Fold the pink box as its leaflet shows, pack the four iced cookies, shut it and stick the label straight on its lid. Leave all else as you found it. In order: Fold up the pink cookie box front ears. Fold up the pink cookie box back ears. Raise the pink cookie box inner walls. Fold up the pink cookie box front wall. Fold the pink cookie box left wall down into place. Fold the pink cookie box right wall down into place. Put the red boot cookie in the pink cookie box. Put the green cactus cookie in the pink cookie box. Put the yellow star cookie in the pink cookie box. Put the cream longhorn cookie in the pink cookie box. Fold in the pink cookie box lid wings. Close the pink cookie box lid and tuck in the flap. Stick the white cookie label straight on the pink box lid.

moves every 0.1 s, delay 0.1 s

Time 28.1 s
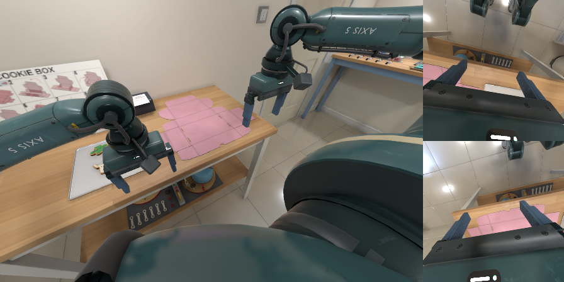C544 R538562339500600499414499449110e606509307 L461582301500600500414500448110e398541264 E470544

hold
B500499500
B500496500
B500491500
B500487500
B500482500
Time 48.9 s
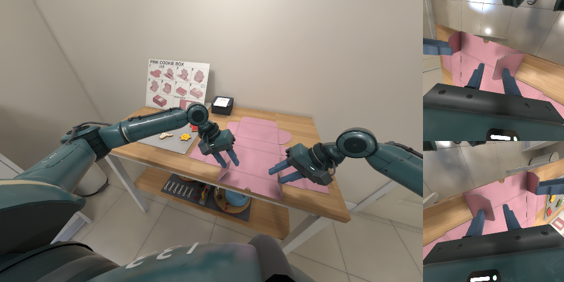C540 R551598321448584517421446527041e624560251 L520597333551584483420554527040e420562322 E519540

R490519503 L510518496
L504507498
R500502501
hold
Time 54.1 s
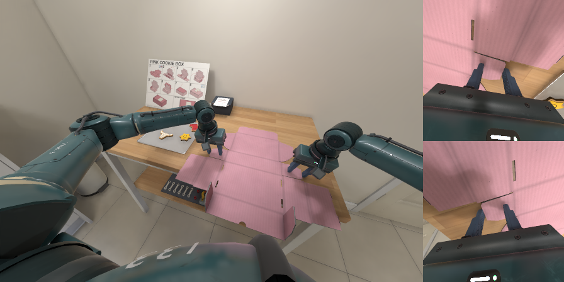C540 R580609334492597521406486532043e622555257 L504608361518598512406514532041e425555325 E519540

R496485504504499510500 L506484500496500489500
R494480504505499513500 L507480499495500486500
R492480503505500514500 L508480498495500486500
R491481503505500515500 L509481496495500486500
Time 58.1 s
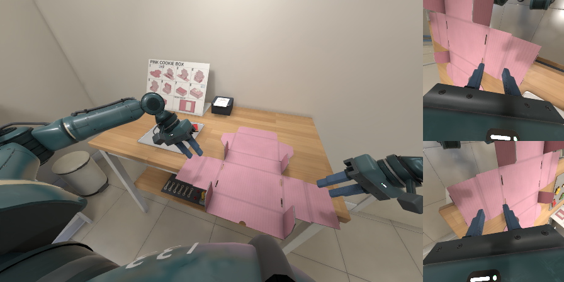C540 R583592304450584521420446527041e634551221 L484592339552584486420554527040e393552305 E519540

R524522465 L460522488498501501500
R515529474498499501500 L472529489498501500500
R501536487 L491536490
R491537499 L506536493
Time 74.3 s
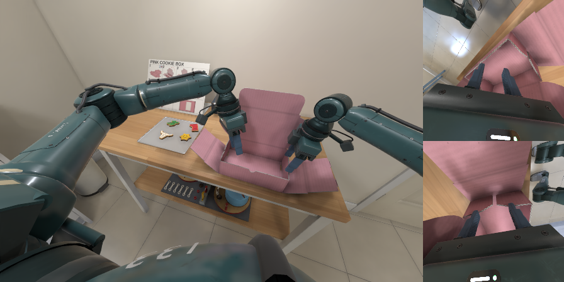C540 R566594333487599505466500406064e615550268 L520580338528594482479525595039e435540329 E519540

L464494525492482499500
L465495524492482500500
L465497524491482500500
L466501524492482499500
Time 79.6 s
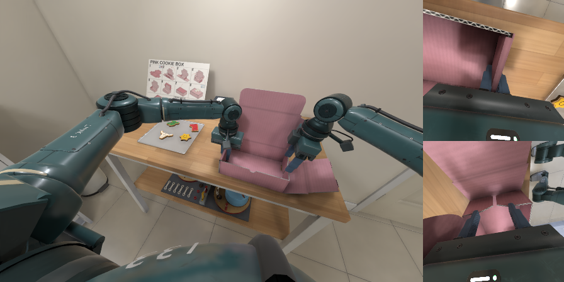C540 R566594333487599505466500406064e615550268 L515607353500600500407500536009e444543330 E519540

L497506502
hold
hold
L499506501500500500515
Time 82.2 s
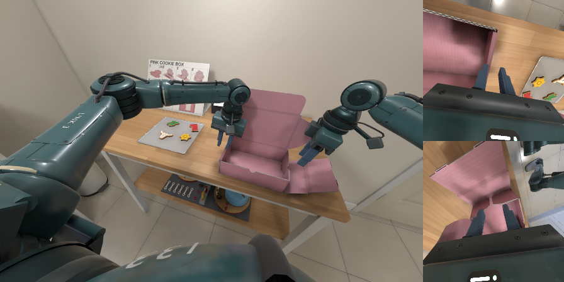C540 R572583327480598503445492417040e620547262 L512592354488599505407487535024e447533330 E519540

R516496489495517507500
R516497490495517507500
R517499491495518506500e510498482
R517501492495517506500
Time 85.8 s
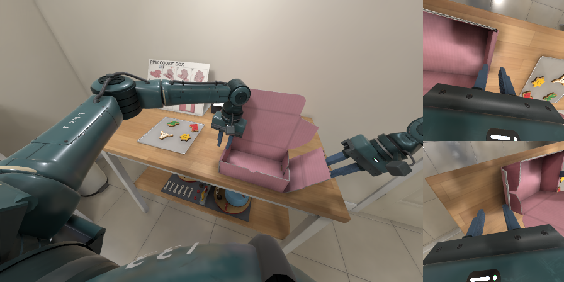C540 R589590324450585519421447530040e630553240 L512592354488599505407487535024e447533330 E519540

R459497517497500493500e487494533
R461505516498500493500
R465510515498500494500
R473517511498500496500
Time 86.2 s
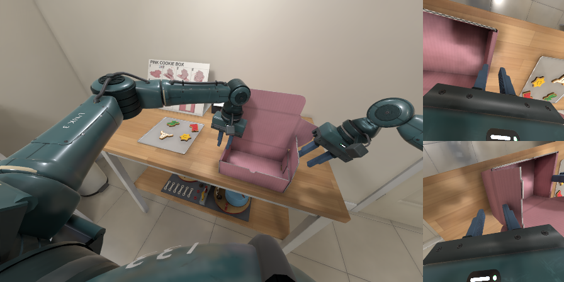C540 R572587330458589516416455532040e625551253 L512592354488599505407487535024e447533330 E519540

R481521508498500495500
R489524505496500490500
R494525503494500485500
R498526501492500482500
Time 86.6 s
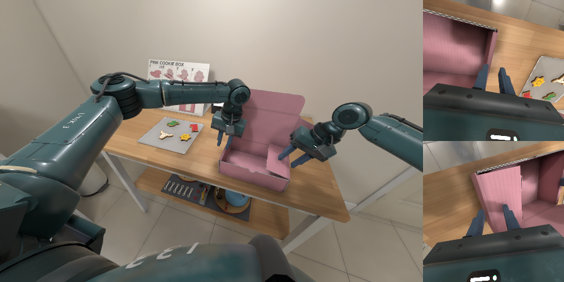C540 R563595334470595512412468534040e618552264 L512592354487599505407486535023e447533330 E519540

R500526500492500481500
R501526500493500482500
R503526500494500485500e484498517
R503518500496500491500
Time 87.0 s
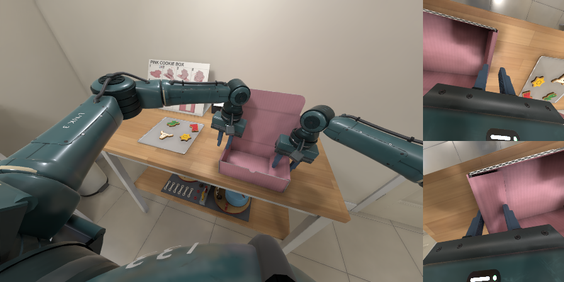C540 R563604334492600503407491535040e612551271 L512592354487599505407486535023e447533330 E519540

hold
hold
hold
R503500500500500500467
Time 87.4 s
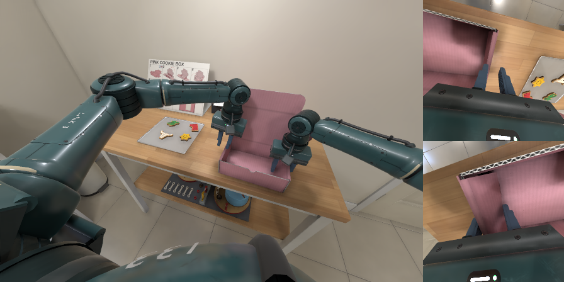C540 R563608333500600500406500535040e610550274 L512592354487599505407486535023e447533330 E519540

R504500499
R505499499
R505499499
R505499498
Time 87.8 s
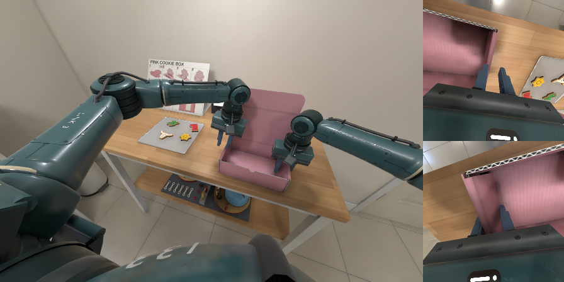C540 R565607333499600501406499535020e611550272 L512591355487599505407486535023e447533330 E519540

R504500499
R503499499
R504499499
R504501499500501500497
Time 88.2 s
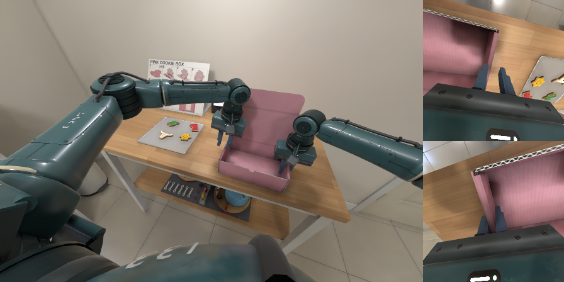C540 R566607332500600500406500535009e612550272 L512592354488599505407487535024e447533330 E519540

R504504500500501500505
R504506500
R504507500
R504508500
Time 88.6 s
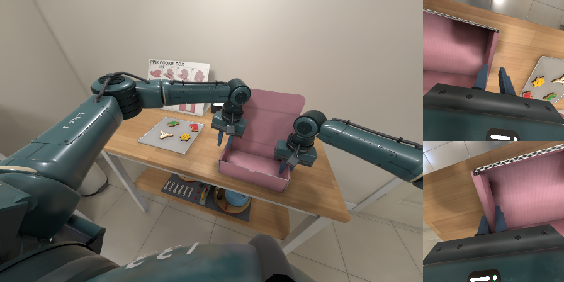C540 R566607332500600500407500536009e612550272 L512592355488599505407487535024e448533330 E519540

hold
hold
hold
R502507500499500500515
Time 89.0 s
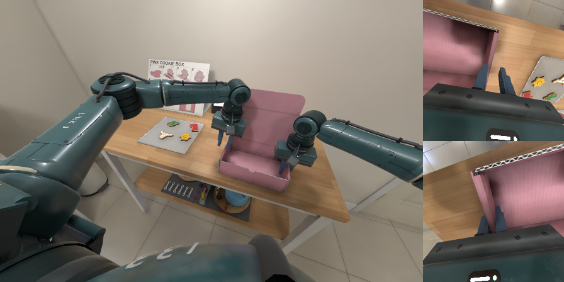C540 R566607332500600500407500536009e612550272 L512592355488599506407487535024e448533330 E519540

R501503501
R500486501499500499500
R499461501500500498500
R499452500499500497500
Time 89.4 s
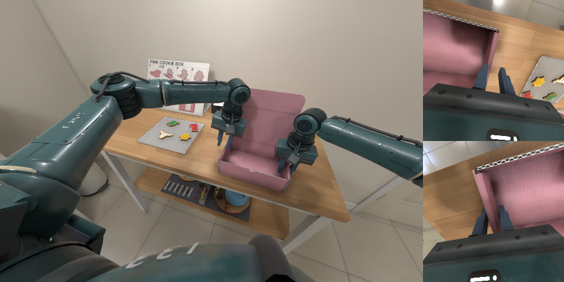C540 R566604332501600500407501536024e611550272 L512592354488599505407487535024e447533330 E519540

R502457499498500496500
R506478498497500493500
R509499497496500491500
R507512498497500493500
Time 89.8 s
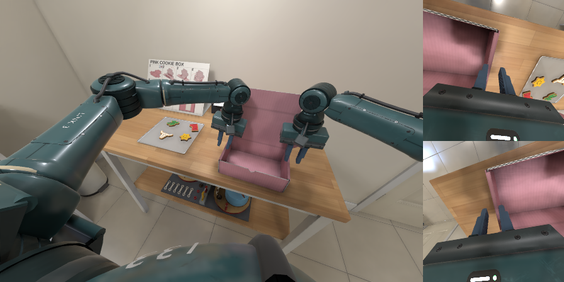C540 R569591331511599496407511535024e610542274 L512592354488599505407487535024e447533330 E519540

R504514499e499501501
R501514500
R502517500
hold
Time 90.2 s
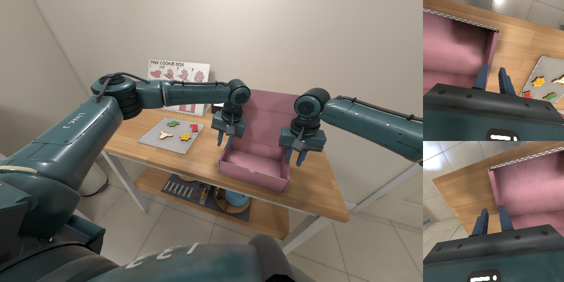C540 R569593332513599496407513535024e609542275 L512592355488599506407487535024e448533331 E519540

R502516500
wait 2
R500496498 L499486497499500501540
R497478494500500500500 L497469492500500500540
R496470480504499501500 L488468480502500496537
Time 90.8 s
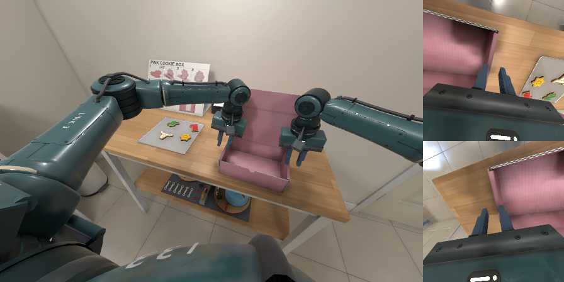C540 R569591330513599495407514535024e610540274 L512588353487599505407486535032e446530329 E519540

R497477464507499503500 L476481467503499494500e457489494
R499488457508498503500 L469493461503498493500
R499492456508498504500e528496464 L468497460503498492500
R499492455507498504500e526497463 L468497460503499492500
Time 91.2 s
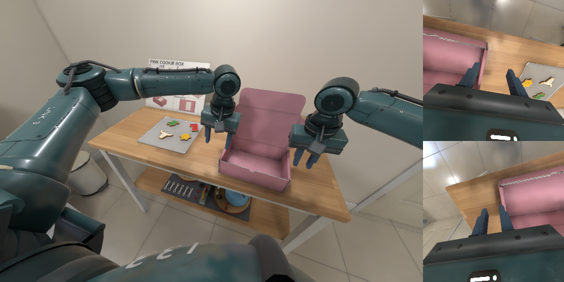C540 R568582316509599505406507534024e621538262 L502580340496599510406493533065e427527326 E519540

R499492458507498504500 L470497463503499493500
R500496472 L481498476502499495500
R500499489 L493500491
L499501500499500500500
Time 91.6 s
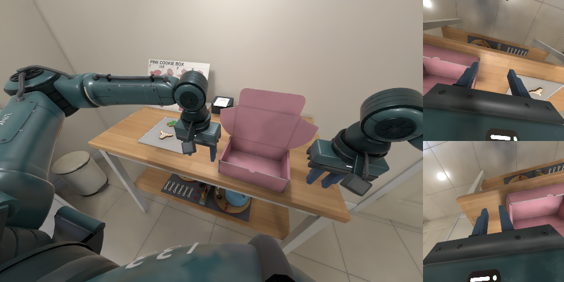C540 R568580303505599514405500532024e627539252 L493579328504599514405500532065e416528322 E519540

hold
B500501499
B499504490
B499511473
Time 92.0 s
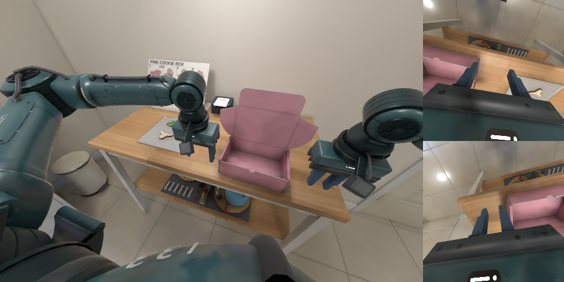C540 R568580303504599513405500532024e626539252 L492580328504599513405500532065e415528322 E519540

B499518454
L500501500 B499524441
B498525437
B498524441
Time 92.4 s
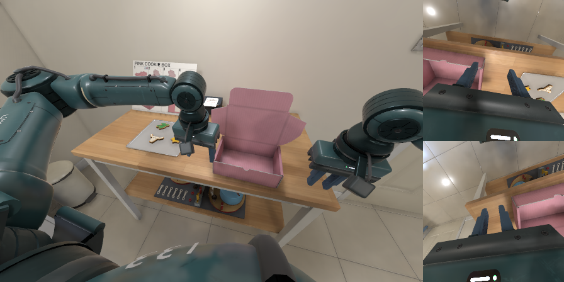C540 R568580303504599513405500532024e626538252 L492580328504599513405500532065e415528322 E519540

B498520451
B499513467
hold
hold
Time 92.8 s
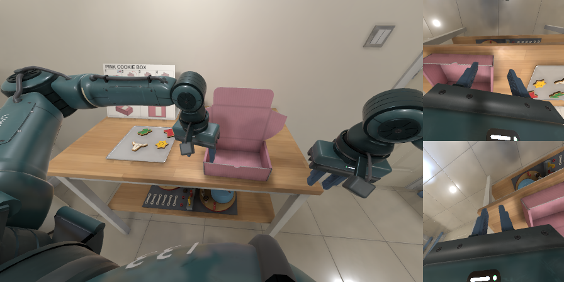C540 R568580303505599513405500532024e627539252 L493580328504599513405500532065e416528322 E519540

hold
hold
hold
R501500499500499500506 L498500503500499500497
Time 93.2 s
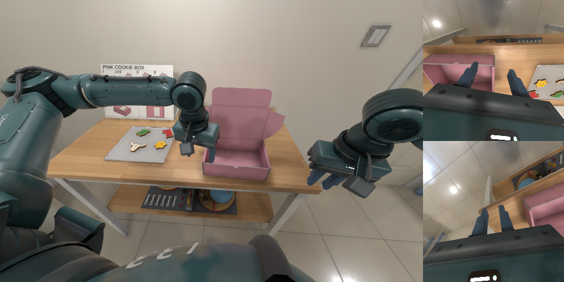C540 R568580303504599513405500532024e627539252 L493580328504599513405500532065e415528322 E519540

R507498494500492500500 L487503518501494500500
R514497489500485500500 L475506535501489500500
R517496486499481500500 L468508544501487500500
R517496485499480499500 L468507546501486500500
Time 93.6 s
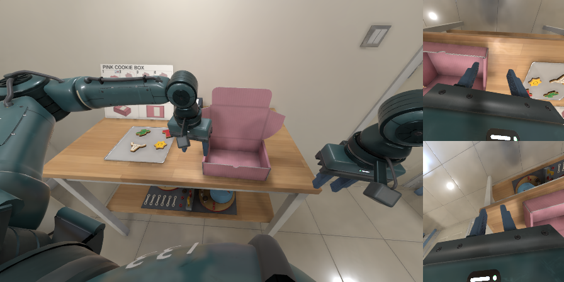C540 R572579300503599513402500519030e629539248 L486581337503599514403500522062e411530320 E519540

R518496485499480499500 L468507546502486500500
R518497485499480500500 L467507546502486500500
R517497485499480500500 L468508545502486500500e491502494
R517496485500480499500 L468507545502486500500
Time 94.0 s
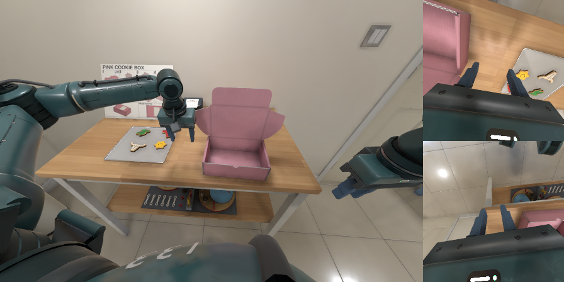C540 R579577294499599512400500490030e632539237 L472584356500599516400500503062e404533316 E519540

R518496484500480499500 L468507546502486500500
R518496485499480499500 L468507545502486501500
R517497485499480500500 L469507545502487501500
R517496486499480500500 L469507545502487500500
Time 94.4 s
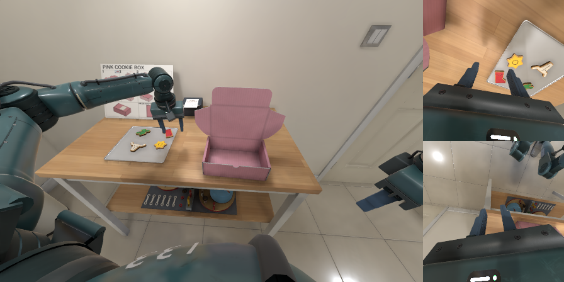C540 R588575287496599511409501459030e635539222 L457588377496598518402499480062e404535316 E519540

R518496485499480499500 L468507545502486500500e511500507
R518496485499480499500 L470507542502487500500
R518497485499480499500 L481504527501492500500
R518497485499480500500 L494501510501497500500
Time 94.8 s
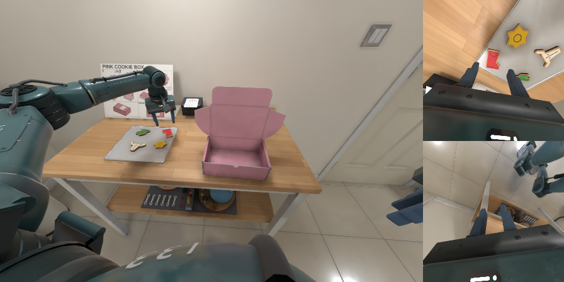C540 R594574281494599509422501437030e635539215 L445590392493598519407500464062e408534319 E519540

R518496484500480500500
R518496484500480499500
R517496485499480499500
R518497485499480499500
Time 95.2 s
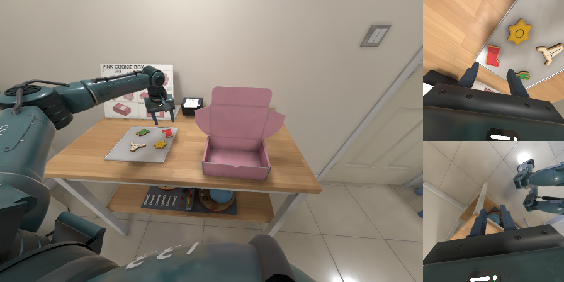C540 R603572274492600506446501416030e634538204 L445590393492598519407500463062e409535319 E519540

R518497485499480500500
R517497485499481499500
R510497491500488499500
R504499497
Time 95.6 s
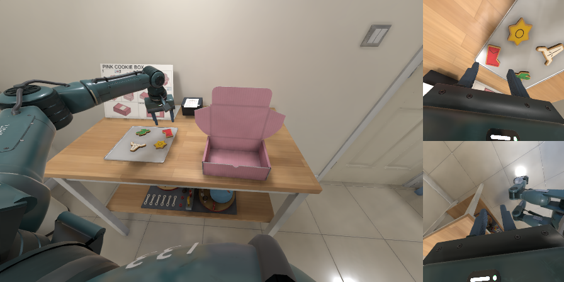C540 R609571269492600503467500406030e633538198 L445590393492598519407500463062e409535319 E519540

hold
hold
L499513504
L497526507500499500500
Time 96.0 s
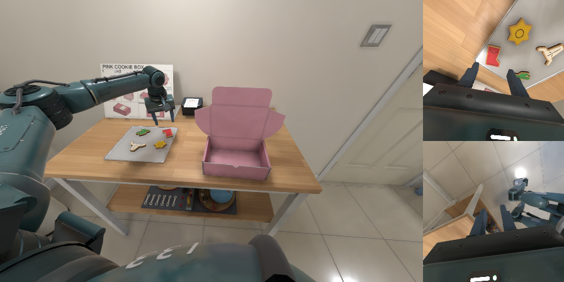C540 R609571269492600503469500405030e633538197 L445590393492598520407500463062e409535319 E519540

L496534508
L496531507500499500500
L497524505
L498516504
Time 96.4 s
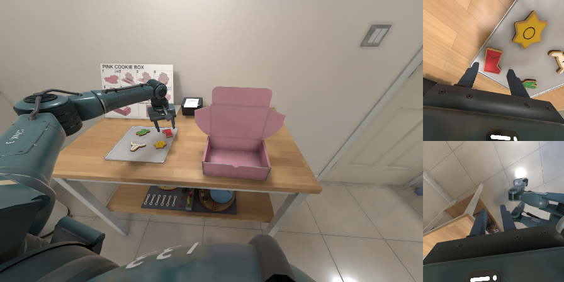C540 R609571269492600503469500405030e633538197 L443603396492598519407500462062e411540321 E519540

L499512503
L500511502
L500507501
hold
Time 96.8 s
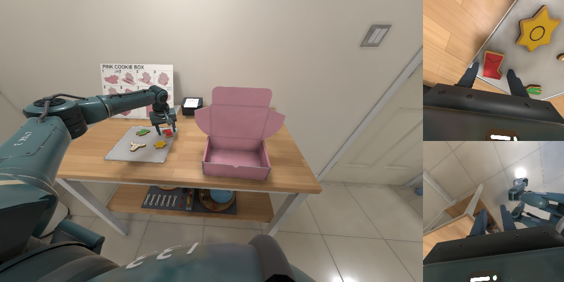C540 R609571269492600503469500405030e633538197 L443608398492598519408500462062e413543321 E519540

hold
L500500500500500500497
hold
hold
L500500500500500500497
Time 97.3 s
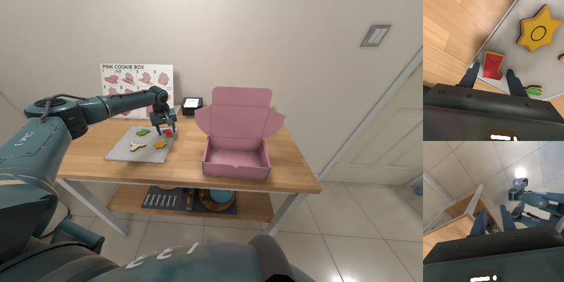C540 R609571269492600503469500405030e633538197 L443608398492598519408500462059e413543321 E519540

hold
L500500500500500500497
hold
L500500500500500500497
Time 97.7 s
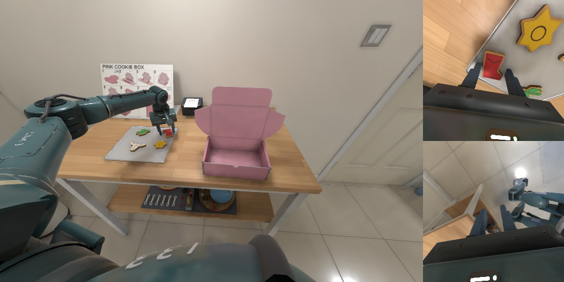C540 R609571269492600503469500405030e633538197 L443608398492598519408500462053e413543321 E519540

hold
L500500500500500500497
hold
L500500500500500500497
